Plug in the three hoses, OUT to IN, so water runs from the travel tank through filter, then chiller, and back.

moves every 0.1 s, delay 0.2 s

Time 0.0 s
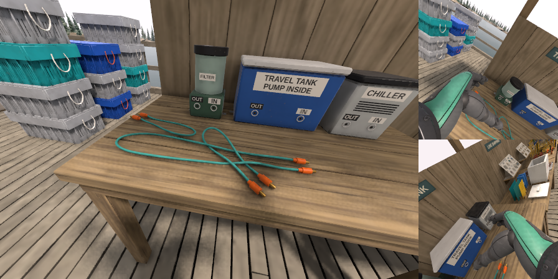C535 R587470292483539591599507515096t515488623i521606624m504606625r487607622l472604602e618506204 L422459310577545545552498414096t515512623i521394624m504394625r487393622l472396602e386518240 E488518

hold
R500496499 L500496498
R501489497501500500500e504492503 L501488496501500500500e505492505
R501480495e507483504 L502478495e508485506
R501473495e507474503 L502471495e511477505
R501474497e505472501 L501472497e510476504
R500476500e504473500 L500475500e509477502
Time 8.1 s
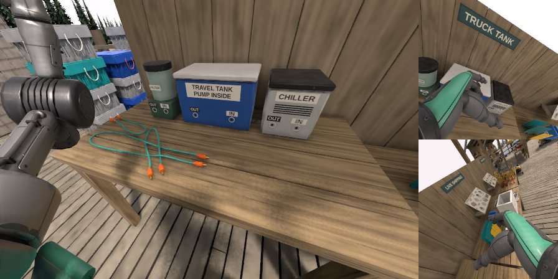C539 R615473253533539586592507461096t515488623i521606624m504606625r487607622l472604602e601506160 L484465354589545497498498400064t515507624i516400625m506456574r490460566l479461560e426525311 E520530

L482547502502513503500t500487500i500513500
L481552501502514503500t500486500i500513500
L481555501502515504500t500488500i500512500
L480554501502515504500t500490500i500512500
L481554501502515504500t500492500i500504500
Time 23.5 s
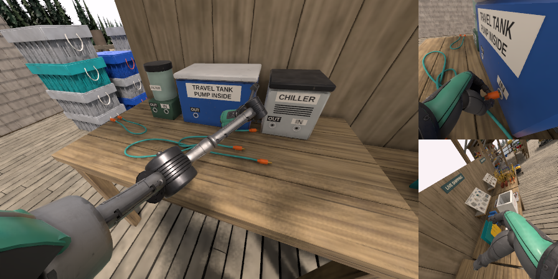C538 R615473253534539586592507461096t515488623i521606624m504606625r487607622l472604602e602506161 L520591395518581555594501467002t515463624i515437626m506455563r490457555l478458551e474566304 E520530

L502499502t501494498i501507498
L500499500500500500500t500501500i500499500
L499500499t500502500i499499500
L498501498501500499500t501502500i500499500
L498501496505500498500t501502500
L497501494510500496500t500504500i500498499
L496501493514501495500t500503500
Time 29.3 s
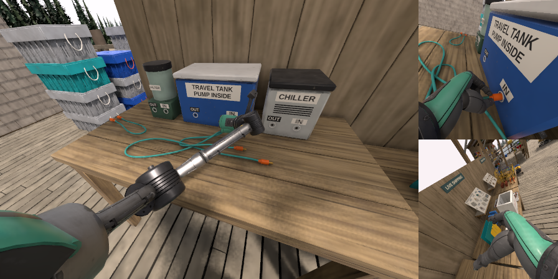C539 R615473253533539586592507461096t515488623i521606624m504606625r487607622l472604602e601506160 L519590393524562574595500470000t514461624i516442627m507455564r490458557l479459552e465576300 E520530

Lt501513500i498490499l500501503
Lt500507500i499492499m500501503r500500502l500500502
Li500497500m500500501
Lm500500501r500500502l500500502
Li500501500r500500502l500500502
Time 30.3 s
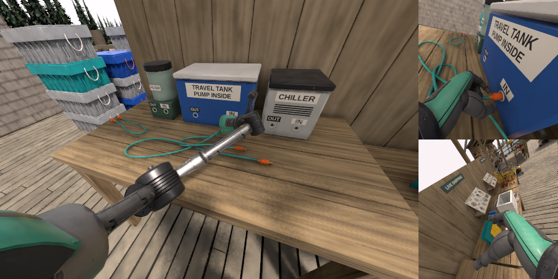C539 R615474253533539586592507461096t515488623i521606624m504606625r487607622l472604602e601506160 L519589392524562574595500469015t515474624i515431625m506456574r490459565l478460559e465576301 E520530

L489485488499502501500
L481482487499505501500e472506502
L469484489499508500500e458508501
L459487492499512500500e445509498
L450491496499516501500
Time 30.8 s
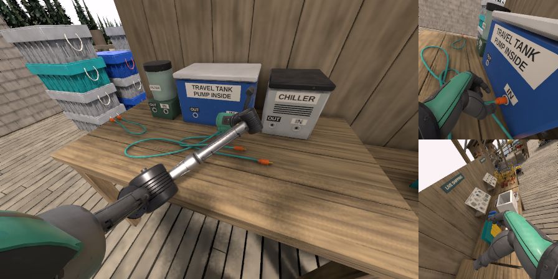C539 R615474253533539586592507461096t515488623i521606624m504606625r487607622l472604602e601506160 L515583387526563573594501466015t515474624i515432625m506456574r490459565l478460559e458578301 E520530

L445494498499519501500
L442496499499519501500
L441497499499519501500e425489477
L441498499499519501500e426480473
L441499499498520501500e430471469
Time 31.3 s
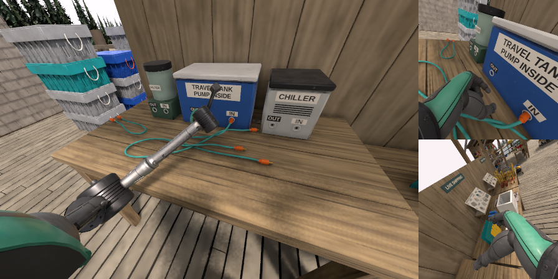C539 R615473253533539586592507461096t515488623i521606624m504606625r487607622l472604602e601506160 L494579385542564564583501445015t515474624i515432625m506456574r490459565l478460559e426582296 E520530

L441499499498520501500e435462467
L441499499498519501500e441451466
L446499499499517501500e452444470
L454497500499515500500e465443476
L462498500499513500500e477452482
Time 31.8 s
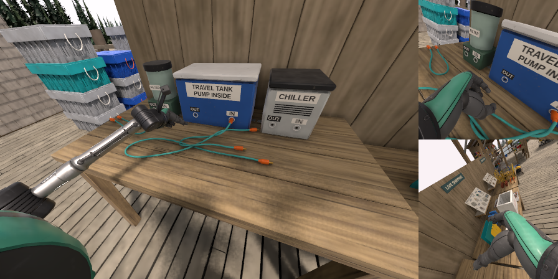C539 R615473253533539586592507461096t515488623i521606624m504606625r487607622l472604602e601506160 L462578383560567543557501418015t515474624i515432625m506456574r490459565l478460559e391566280 E520530

L464498501499512500500e487476485
L460499500499514501500e494503485
L453499500499515501500e498518487
L453497500499515501500
L459498499499515501500
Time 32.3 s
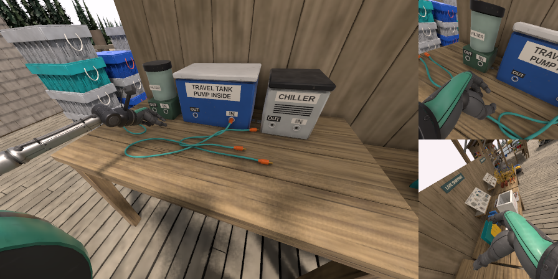C539 R615474253533539586592507461096t515488623i521606624m504606625r487607622l472604602e601506160 L444577383568568528538500407015t515474624i515432625m506456574r490459565l478460559e380549270 E520530

L470496500500512500500
L481499499500508500500
L490499499500504501500
hold
hold
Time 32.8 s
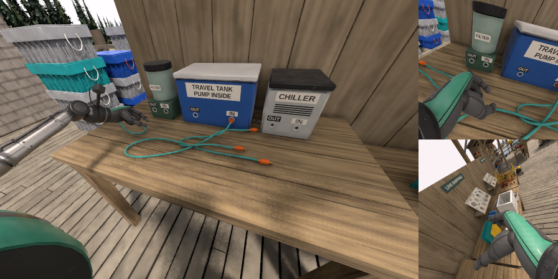C539 R615473253533539586592507461096t515488623i521606624m504606625r487607622l472604602e601506160 L423576382572569510514499401015t515474624i515432625m506456574r490459566l478460559e381554269 E520530

L501500500500500500500
hold
B500498499
B499492495
B498481488
L502498499 B496470481
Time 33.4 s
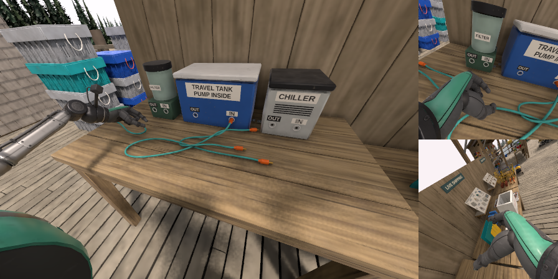C539 R615473253533539586592507461096t515488623i521606624m504606625r487607622l472604602e601506160 L423576382571569509513499401015t515474624i515432625m506456574r490459565l478460559e381554270 E520530

B494461475
B493454470
B492448467
B492445465
B491444464
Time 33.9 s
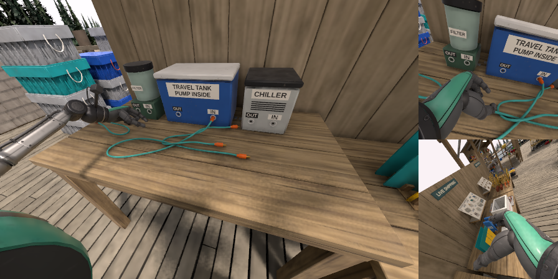C539 R615473253534539586592507461096t515488623i521606624m504606625r487607622l472604602e603506158 L422576382571569509513499401015t515474624i515432625m506456574r490459566l478460559e384554269 E520530

B492446465
B492450468
B494456472
B495463476
B496473482
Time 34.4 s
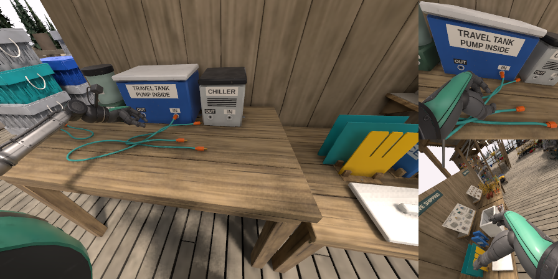C538 R615474253533539586592507461096t515488623i521606624m504606625r487607622l472604602e601506161 L422576382571570509513500401015t515474624i515432625m506456574r490459566l478460559e380554270 E520530

B497483489
hold
hold
hold
hold
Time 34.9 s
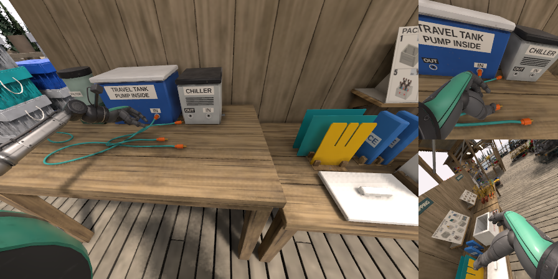C538 R615474253533539586592507461096t515488623i521606624m504606625r487607622l472604602e601506161 L422575382571570509513500401015t515474624i515432625m506456574r490459565l478460559e380554270 E520530

hold
hold
hold
hold
L500505500
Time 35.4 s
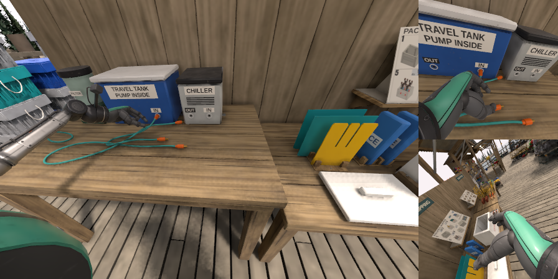C539 R615473253533539586592507461096t515488623i521606624m504606625r487607622l472604602e601506161 L422576382571570509513499401015t515474624i515432625m506456574r490459566l478460559e381554270 E520530

L500509500
L501516500
L501521501
L502526501
L501525501501501500500
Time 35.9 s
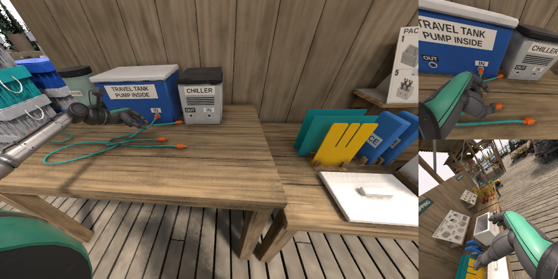C539 R615473253533539586592507461096t515488623i521606624m504606625r487607622l472604602e601506160 L422579382571570509513499401015t515474624i515432625m506456574r490459565l478460559e381556270 E520530

L501519500
L501513500
hold
L500502500
hold
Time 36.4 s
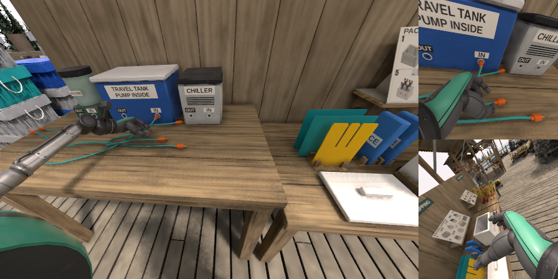C539 R615473253533539586592507461096t515488623i521606624m504606625r487607622l472604602e601506160 L423590382571569509512500401015t515474624i515432625m506456574r490459566l478460559e383561269 E520530

hold
L505504501500499500500
L511508502
L518514503500499500500e502501504
L520518504500498500500
L517520503
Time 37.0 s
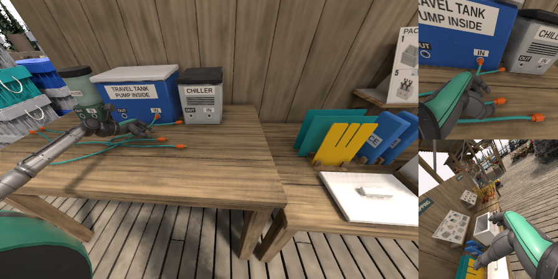C539 R615473253533539586592507461096t515488623i521606624m504606625r487607622l472604602e601506160 L425592383571569509513500401015t515474624i515432625m506456574r490459566l478460559e384561270 E520530

L512517502
L506512501
L503508500l501501501
L501504500
L501502500
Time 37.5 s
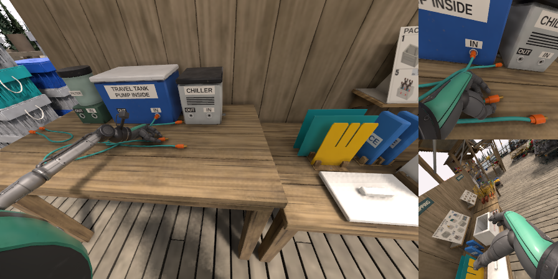C539 R615473253533539586592507461096t515488623i521606624m504606625r487607622l472604602e601506160 L432600384571569511515500401015t515474624i515432625m506456574r490459565l478460559e386564272 E520530

hold
hold
hold
Lt500496500i500505500
hold
Lt500496500i500505500
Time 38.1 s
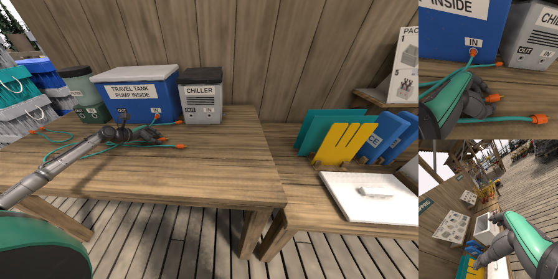C539 R615473253533539586592507461096t515488623i521606624m504606625r487607622l472604602e601506160 L432602384571570511515500401015t515474624i515432625m506456574r490459566l479461560e386565272 E520530

Lt500497500i500505500
Lt500497500i500505500
Lt500497500i500505500
Lt500494499i501508498
Lt502478493i504523491m500500497r500500498l500499498
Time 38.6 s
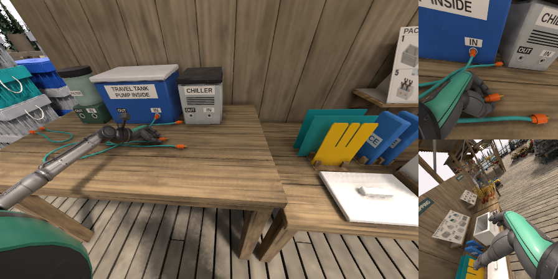C539 R615473253533539586592507461096t515488623i521606624m504606625r487607622l472604602e601506160 L432602384571570511515500401007t515470624i515438626m506456574r490459566l479461560e386565272 E520530

Lt504465484i507535481r500500497l500500497
Lt505461481i508537479m500500497
Lm500500497r500500497l501500497
Lm500500497r500500497
Lt505462481i508537479m500500497l501499498
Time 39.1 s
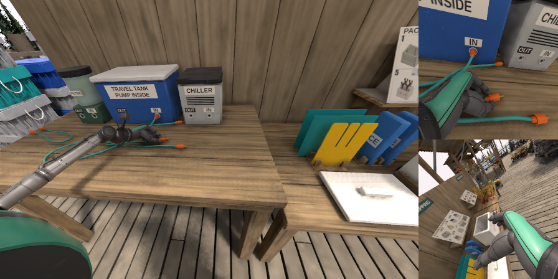C539 R615473253533539586592507461096t515488623i521606624m504606625r487607622l472604602e601506160 L432602384571570511515500401004t515468624i516441625m506456572r490459563l479461557e386565272 E520530

Lm500500497r500500497l500500498
hold
Li508538478m500500497r499499497l500500498
L500497500
L500493500m500500497l500499498
L501486500500498500500
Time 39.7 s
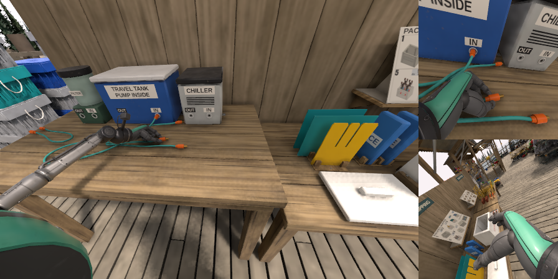C539 R615473253533539586592507461096t515488623i521606624m504606625r487607622l472604602e601506160 L432602384571570510514500401004t515468624i516441625m506456566r490459558l479460553e386565272 E520530

L503482501500496500500m500499498r500499498
L507479503499492500500
L510478504499489500500t505462481r500499499l500499499
L514480504499485501500
L517483505499483501500
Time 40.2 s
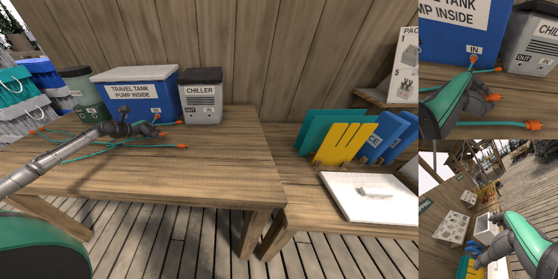C539 R615473253533539586592507461096t515488623i521606624m504606625r487607622l472604602e601506160 L434595385570570514520500402005t515468624i516441625m506455563r490458556l479459552e384559272 E520530

L519483506499482501500
L519483507499481500500
L519484508500480501500
L520486508499480501500
L520489507499480501500
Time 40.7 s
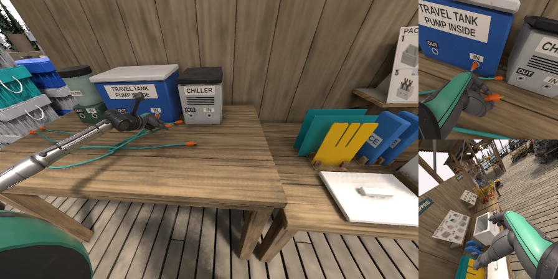C539 R615473253533539586592507461096t515488623i521606624m504606625r487607622l472604602e601506160 L442585389562571534550498413004t513467624i516441626m506455563r490458556l478458551e384555275 E520530

L521492507499481501500
L520497507499481501500
L521499508499481501500
L520503508499481501500
L521505508499481501500t511462481r500499500e539512524
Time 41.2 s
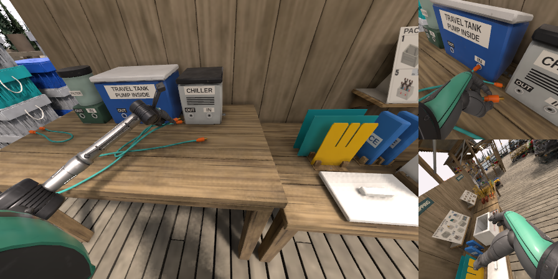C539 R615473253534539586592507461096t515488623i521606624m504606625r487607622l472604602e601506160 L451581393546572552576498435004t510467624i516441626m506455563r490458556l478458551e397569285 E520530

L521507507499481501500e540508523
L521507507499480501500
L521508508498480501500t513463482
L520508508498481502500
L519507508499483502500
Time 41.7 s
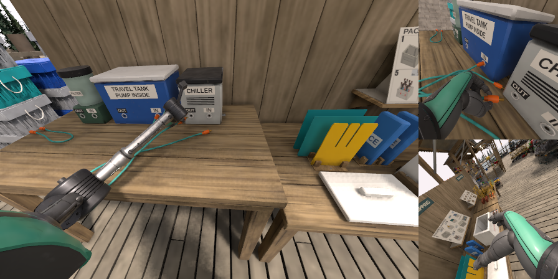C539 R615473253534539586592507461096t515488623i521606624m504606625r487607622l472604602e601506160 L460584397525573563593499464003t509466623i517441626m506455563r490457556l478458551e416575296 E520530

L516507508499486501500t514462481
L512505508499489500500t514465483i506535481m500500499
L508504508499493500500t514468486i506532484r500500499
L505503507500496501500t514472489i505529487
L503502506t513475491i504525489
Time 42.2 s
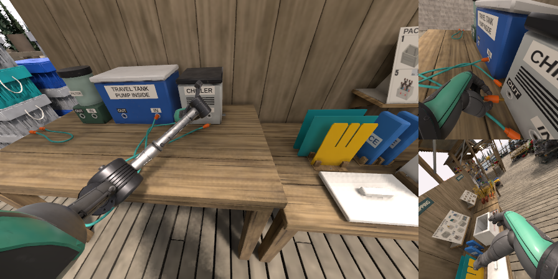C539 R615473253534539586592507461096t515488623i521606624m504606625r487607622l472604602e601506160 L467587402508575566599499489004t509467623i517441626m506455563r490457556l478458551e436575303 E520530

L501501505t512479493i503521492
L500500503t511475490i505525489
Lt509471488i506529487
L500500501t508468486i507532484
Lt508465484i508536481
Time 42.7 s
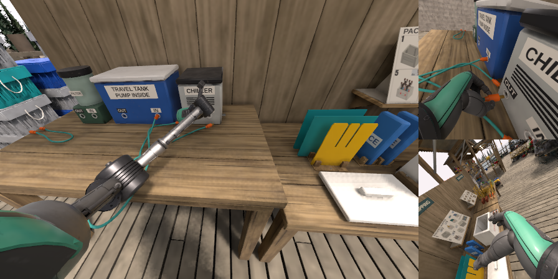C539 R615473253533539586592507461096t515488623i521606624m504606625r487607622l472604602e601506160 L468588404506575566600500491005t515467624i515440626m507455562r490457556l478458551e440573305 E520530

Lt508462481i509539478
hold
L500500500500499499500
L500502501501497499500
L499504502502495500500
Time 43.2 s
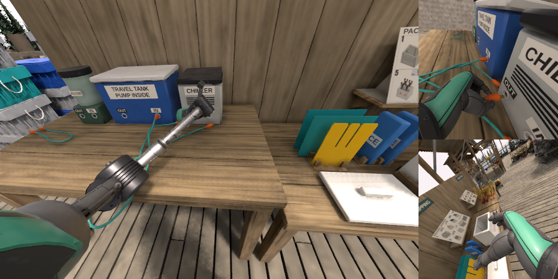C539 R615473253533539586592507461096t515488623i521606624m504606625r487607622l472604602e601506160 L468588404506575566600500491004t515467624i515440626m507455562r490457556l478458551e440573305 E520530

L499504503502494500500
L499503503501495500500
hold
hold
Lt508463482
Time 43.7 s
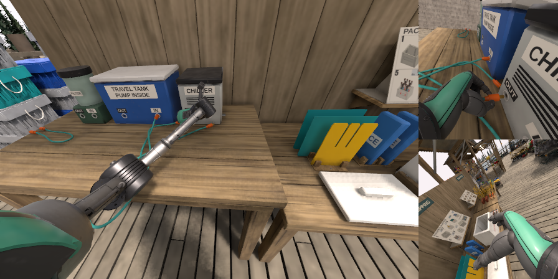C539 R615473253533539586592507461096t515488623i521606624m504606625r487607622l472604602e601506160 L467590405502573568600500498004t515466624i515440626m507455562r490457556l478458551e443573305 E520530

hold
L500500500501499500500
L500499501501498500500
L501499502502497500500
L501499504
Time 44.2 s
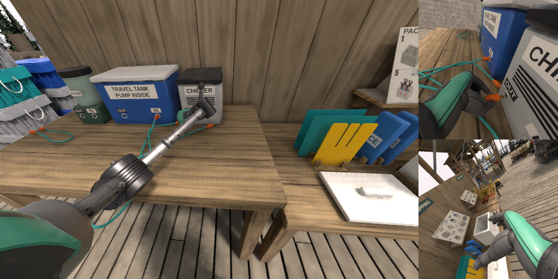C539 R615473253533539586592507461096t515488623i521606624m504606625r487607622l472604602e601506160 L467590405501572569600500499004t514466624i515440626m507455562r490457556l478458551e443573305 E520530

L501500506501498500500
L501499507
L501500506
hold
hold
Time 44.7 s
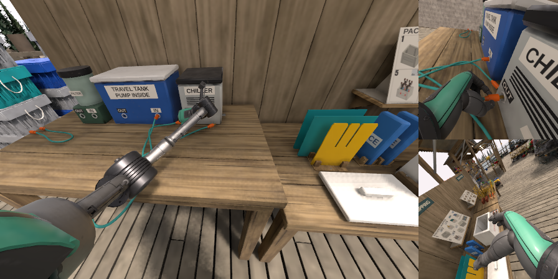C539 R615473253533539586592507461096t515488623i521606624m504606625r487607622l472604602e601506160 L468590408499571570600500502004t514466624i515440626m507455562r490457556l478458551e446571306 E520530

hold
Lt508464482i509540477
hold
L501499502
L502500505
L503500507
L505500509
